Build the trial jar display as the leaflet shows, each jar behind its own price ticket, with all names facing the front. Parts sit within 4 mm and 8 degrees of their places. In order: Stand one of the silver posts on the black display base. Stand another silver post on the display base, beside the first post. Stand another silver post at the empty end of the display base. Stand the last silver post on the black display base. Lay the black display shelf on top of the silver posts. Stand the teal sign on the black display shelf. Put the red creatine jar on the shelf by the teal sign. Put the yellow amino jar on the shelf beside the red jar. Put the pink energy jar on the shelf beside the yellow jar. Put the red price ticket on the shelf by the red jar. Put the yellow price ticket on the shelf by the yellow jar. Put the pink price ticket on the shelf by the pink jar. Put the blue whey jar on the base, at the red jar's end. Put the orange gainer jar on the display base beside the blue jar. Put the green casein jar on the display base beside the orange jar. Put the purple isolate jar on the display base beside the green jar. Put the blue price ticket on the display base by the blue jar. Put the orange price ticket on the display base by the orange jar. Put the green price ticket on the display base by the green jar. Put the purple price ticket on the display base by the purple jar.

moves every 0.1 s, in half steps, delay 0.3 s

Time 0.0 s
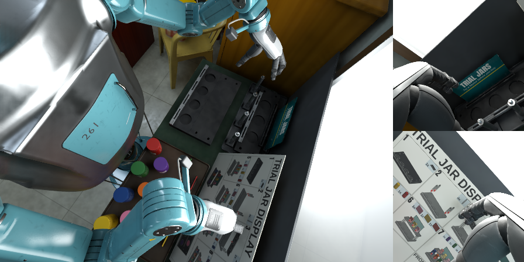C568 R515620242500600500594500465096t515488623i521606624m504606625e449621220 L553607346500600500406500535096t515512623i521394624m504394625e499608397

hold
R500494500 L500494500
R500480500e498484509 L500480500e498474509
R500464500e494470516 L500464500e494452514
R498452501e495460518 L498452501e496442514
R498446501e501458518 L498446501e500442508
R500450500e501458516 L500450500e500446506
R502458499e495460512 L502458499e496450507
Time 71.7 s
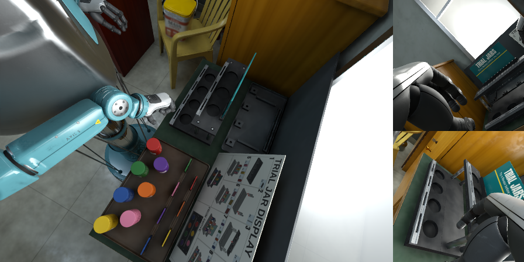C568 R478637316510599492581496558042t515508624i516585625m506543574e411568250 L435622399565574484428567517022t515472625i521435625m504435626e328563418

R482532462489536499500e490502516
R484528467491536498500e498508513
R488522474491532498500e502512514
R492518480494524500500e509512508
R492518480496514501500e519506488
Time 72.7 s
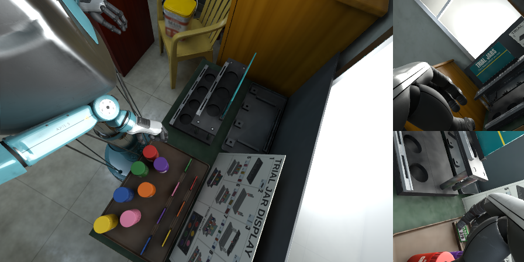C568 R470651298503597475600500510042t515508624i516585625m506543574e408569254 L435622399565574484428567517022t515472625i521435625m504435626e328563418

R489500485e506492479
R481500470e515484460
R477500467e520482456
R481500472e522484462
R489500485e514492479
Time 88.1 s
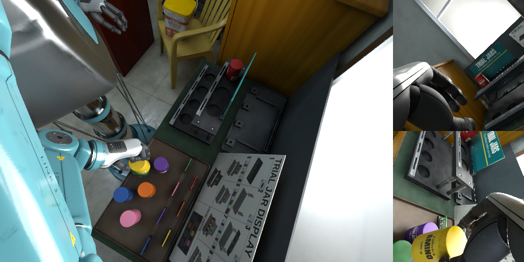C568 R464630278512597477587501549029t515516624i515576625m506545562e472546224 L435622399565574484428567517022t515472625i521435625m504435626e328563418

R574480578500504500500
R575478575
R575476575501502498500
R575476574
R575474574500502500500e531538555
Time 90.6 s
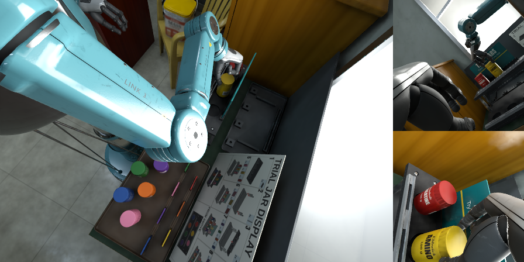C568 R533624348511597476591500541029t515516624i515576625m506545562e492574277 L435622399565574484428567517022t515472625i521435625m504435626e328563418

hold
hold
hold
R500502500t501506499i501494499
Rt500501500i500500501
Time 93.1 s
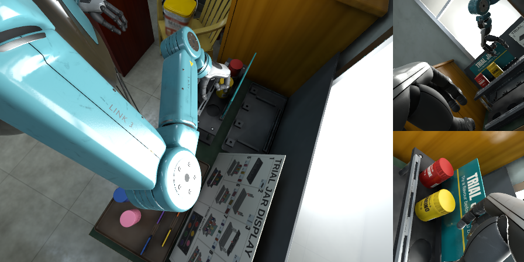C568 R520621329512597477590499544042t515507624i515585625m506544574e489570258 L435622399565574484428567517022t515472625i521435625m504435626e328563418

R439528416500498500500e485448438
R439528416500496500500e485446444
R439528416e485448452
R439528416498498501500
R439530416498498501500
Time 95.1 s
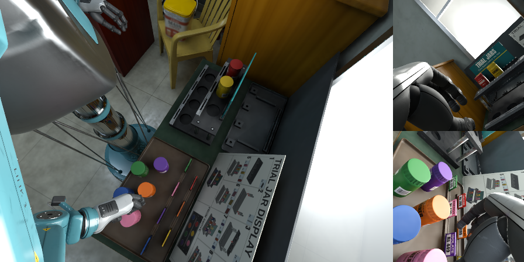C568 R455650240514597479584500554042t515507624i515585625m506544574e465543221 L435622399565574484428567517022t515472625i521435625m504435626e328563418

R499500498
hold
hold
R500502500500504500500
R500504500500510500500
R502506499500518500500
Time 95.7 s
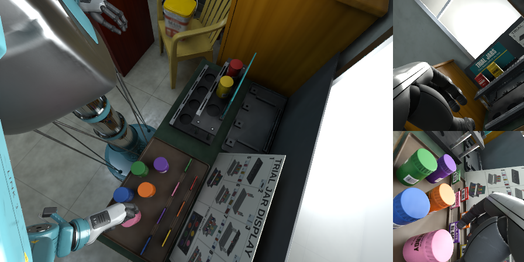C568 R452651235514597479584500554042t515507624i515585625m506544574e461544221 L435622399565574484428567517022t515472625i521435625m504435626e328563418

R502506501500524500500
R502506501500528500500
R502508499498532501500
R502508499498530501500
R502508501500528500500t500503500i500497500
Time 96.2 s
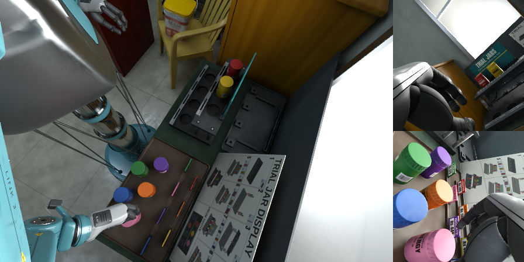C568 R452653235511597477591500541042t515507624i515585625m506544574e460545221 L435622399565574484428567517022t515472625i521435625m504435626e328563418

R502512501500520500500t500505500i500495500
R500518500500512500500t500503500i500498500
R500522500
R500522500
R500514500
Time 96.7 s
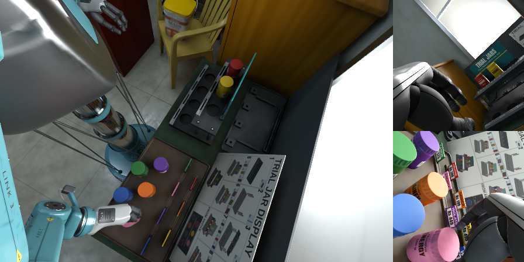C568 R452656235504597474598500518038t515510624i515582625m506544574e457547221 L435622399565574484428567517022t515472625i521435625m504435626e328563418

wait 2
Rt500502500i500497500
Rt500508500i500491500
Rt500511500i500488500
Rt501511500i500489500
Rt501500500i501499500
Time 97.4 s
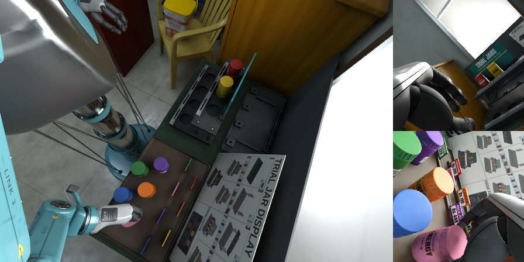C568 R452659235504597474598500517037t515511624i515583625m506544574e455550222 L435622399565574484428567517022t515472625i521435625m504435626e328563418

Rt501504499i501495499m500500498
Rt501509499i501490498m500500497
Rt501511499
Rt501513498i501488498m500500497
Ri501488498m500500497
Rm500500497
Rm500500497
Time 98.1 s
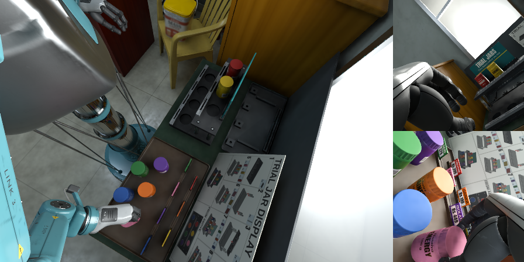C568 R452659235504597474598500517029t515516624i515576625m506544571e455550222 L435622399565574484428567517022t515472625i521435625m504435626e328563418

hold
R500498500t500512498m500500497
R500482500
R502458501500498500500m500500497
R506432506500496500500
R513416517500492500500e560452490
R529416535500490500500m500501499e573458501
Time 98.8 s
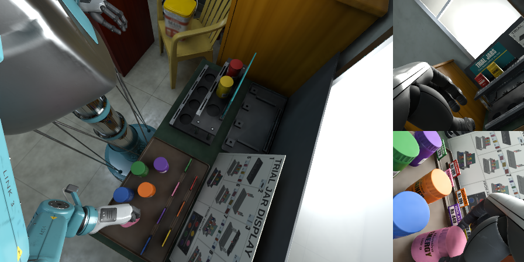C568 R452656235504597475598500517028t515517624i515576625m506544565e455549222 L435622399565574484428567517022t515472625i521435625m504435626e328563418

R545424553500490500500e569462506
R557446571500490500500e553472509
R562468581499490498500e543488512
R567478584499490498500e533496513
R570482585500490500500
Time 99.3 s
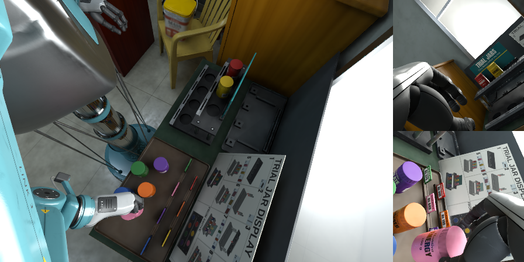C568 R460636244505597475597501525029t515517624i515576625m506545563e471537220 L435622399565574484428567517022t515472625i521435625m504435626e328563418

R570482585502490499500
R570482585502490499500
R568480586502492499500
R568478586502492499500
R566478587500492500500
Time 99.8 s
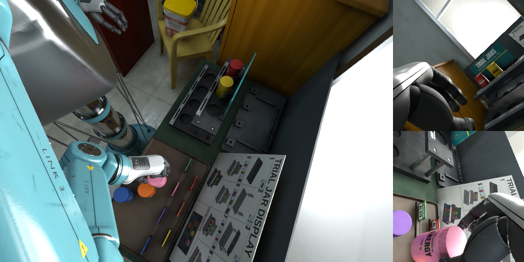C568 R478631267508597475594500533029t515517624i515576625m506545563e480536224 L435622399565574484428567517022t515472625i521435625m504435626e328563418

R566478587500492500500
R564478587502490499500
R564478587502490499500
R565478589499490498500
R563480590499490498500
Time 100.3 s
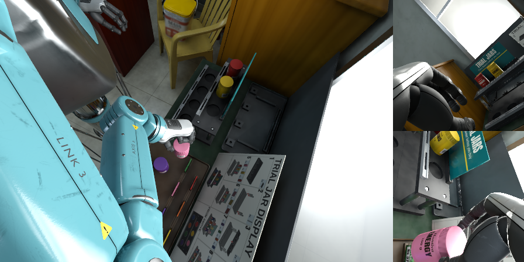C568 R496625291510597476591501540029t515517624i515576625m506545563e483542228 L435622399565574484428567517022t515472625i521435625m504435626e328563418

R563482590502490499500
R560486588502488499500
R556494581502490499500
R549506571500492500500
R533516546500494500500
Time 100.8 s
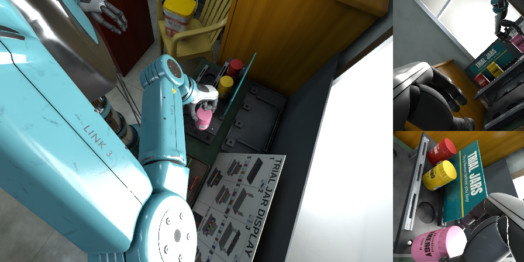C568 R513620315512597477587500549029t515517624i515576625m506545563e486557239 L435622399565574484428567517022t515472625i521435625m504435626e328563418

R516522524502496499500e506510521
R504516507
hold
hold
hold
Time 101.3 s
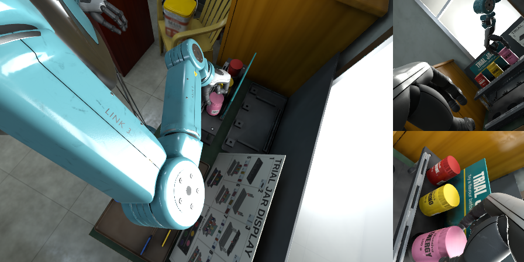C568 R523623328513597478584501554029t515517624i515576625m506545563e490566252 L435622399565574484428567517022t515472625i521435625m504435626e328563418

R502506501
R505514503498498501500
R503518503t499512498i502487498
R501516502
R500510500
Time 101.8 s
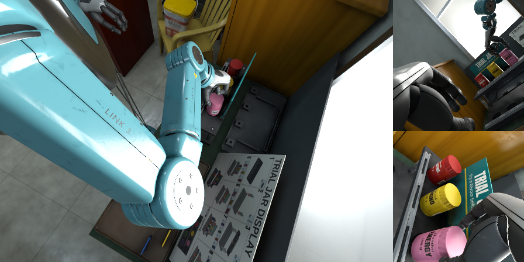C568 R523625328514597478584500554029t515517624i515576625m506545563e489566252 L435622399565574484428567517022t515472625i521435625m504435626e328563418

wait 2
Rt500506499i500494499
Rt501500500i500499500
Rt500499500i500501500
Rt500499500i500502500
Rt500498500i500502500
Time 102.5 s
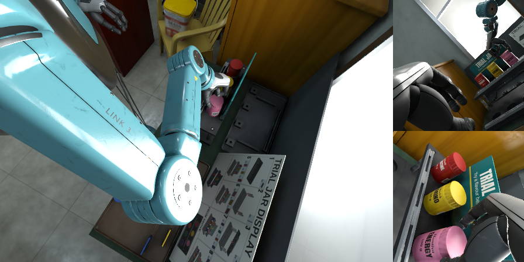C568 R523627328514597478584501555029t513516624i516576625m506545563e489567253 L435622399565574484428567517022t515472625i521435625m504435626e328563418

R500502500t500498500i500503500
Rt500496500i500503500
R500500500
Rt500498500i500502500m500499504
Rt501500500m500500506
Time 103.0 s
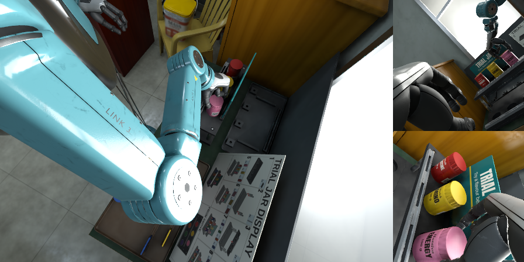C568 R523628328514597478584501555034t514513624i515579625m506545563e489567253 L435622399565574484428567517022t515472625i521435625m504435626e328563418

R500492500t502496500i500505500m500500506
R500478500m500500506
R495468489500496500500m500499505
R485466471499492498500m500499504
R476474447499488498500
R469484426498486499500m500500501
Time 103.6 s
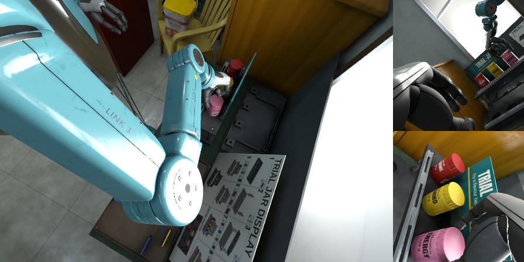C568 R523625328514597478584501555041t515509624i515585625m506544570e489567253 L435622399565574484428567517022t515472625i521435625m504435626e328563418

R466504416498482499500m500500501
R470530415498482499500
R474550416498482499500
R479562418499484498500
R483566424499484498500
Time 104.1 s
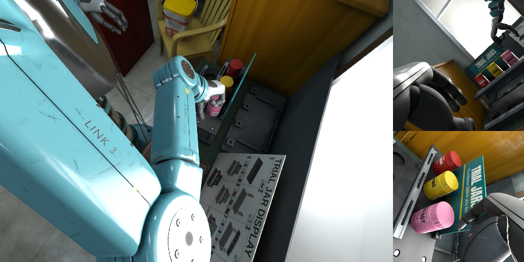C568 R517620313518596478577500564043t515507624i515586625m506543574e489551238 L435622399565574484428567517022t515472625i521435625m504435626e328563418

R483568424498482499500
R483568424497482497500
R483568424499482496500e485502492
R484568426499480498500
R484570426498478499500
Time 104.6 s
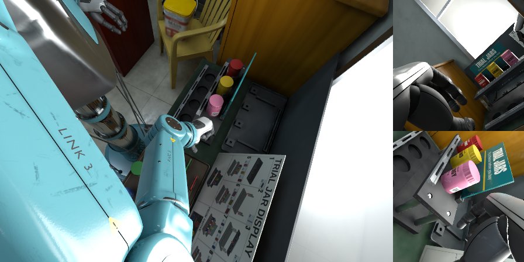C568 R512636292523595480565500576043t515507624i515586625m506543574e487540229 L435622399565574484428567517022t515472625i521435625m504435626e328563418

R483566430497480497500
R485556438497484497500
R487544452498490499500
R492532467500494500500
R497518482
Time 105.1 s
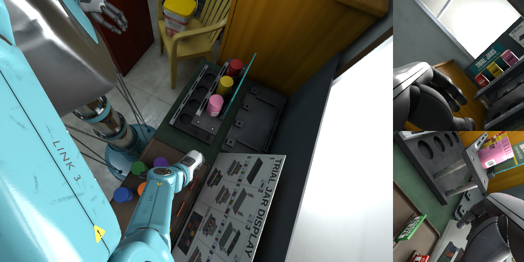C568 R507655272529594484550499587043t515507624i515586625m506543574e480544227 L435622399565574484428567517022t515472625i521435625m504435626e328563418

R500508494
hold
hold
hold
R502512499500502500500
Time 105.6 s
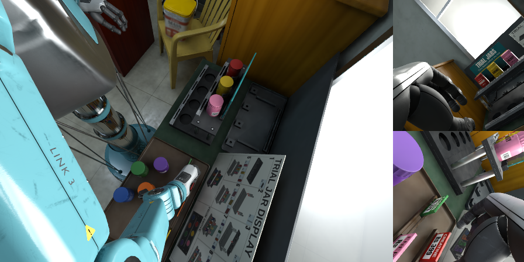C568 R505662264530594485545500589043t515507624i515586625m506543574e476548227 L435622399565574484428567517022t515472625i521435625m504435626e328563418

R503526497500504500500
R501530498
R499526498
R500516500
hold
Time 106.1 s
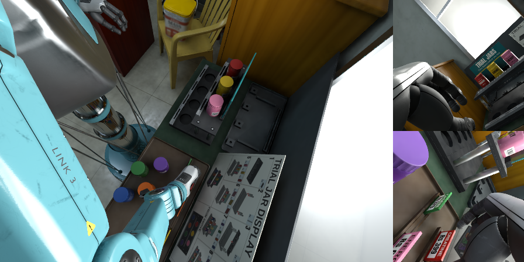C568 R506666264530594484547500588043t515507624i515586625m506543574e475551228 L435622399565574484428567517022t515472625i521435625m504435626e328563418

hold
Rt500504500i500497500
Rt500509500i500491500
Rt500502500i500498500
Rt500505500i500495500m500500498
Rt500505500i500495500m500500497
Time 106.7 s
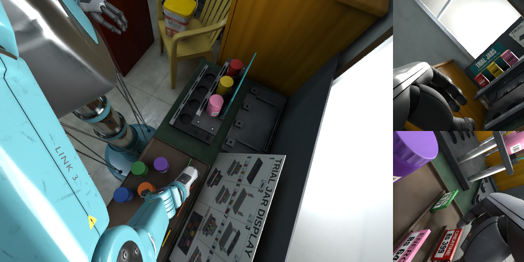C568 R506669263530594484547500588041t515508624i515584625m506543574e474554230 L435622399565574484428567517022t515472625i521435625m504435626e328563418

Rt500506500m500500497
Rt500505500m500500497
Rt500506500i500495500m500500497
Rm500500497
Rm500500497
Ri501494499
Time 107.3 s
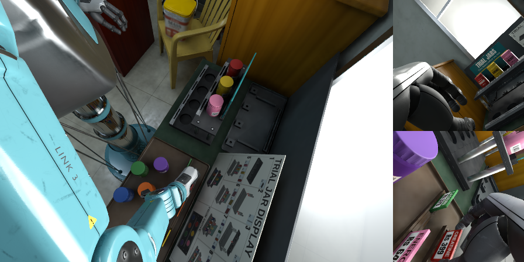C568 R506668263530594484547500588033t515514624i515579626m506543570e474554230 L435622399565574484428567517022t515472625i521435625m504435626e328563418

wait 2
R501486502
R501472504
R498460515
R497454532
R495444554
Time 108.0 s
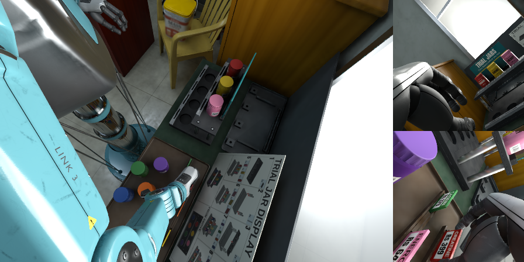C568 R506668263530594484547500588032t515514624i515579625m506543567e474553229 L435622399565574484428567517022t515472625i521435625m504435626e328563418

R494436569
R494434575
R495434579
R493436580
R493436581
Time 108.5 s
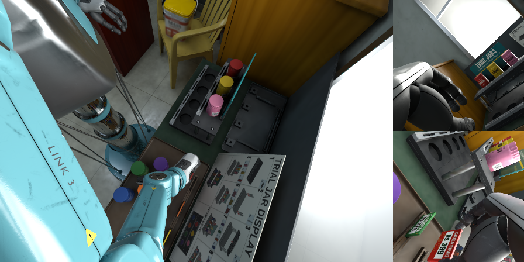C568 R505654274530594484547500588032t515514624i516579625m506543567e479544227 L435622399565574484428567517022t515472625i521435625m504435626e328563418

R496440585
R502444589
R505450593
R508458596
R514466596e510562545
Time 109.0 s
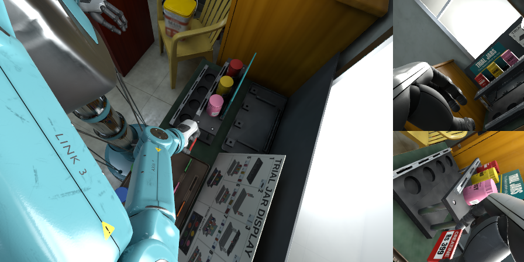C568 R503638294530594484547500588032t515514624i516579625m506543567e485541229 L435622399565574484428567517022t515472625i521435625m504435626e328563418

R519474599e513568557
R524482601
R528488600
R534494598
R538498597
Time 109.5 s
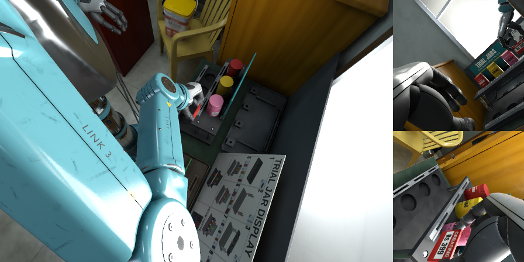C568 R506626322530594484547500588032t515514624i516579625m506543567e487555239 L435622399565574484428567517022t515472625i521435625m504435626e328563418

R545504595
R551508591t502506500i500495500m500501499
R555512586
R560516580e521506583
R557518572
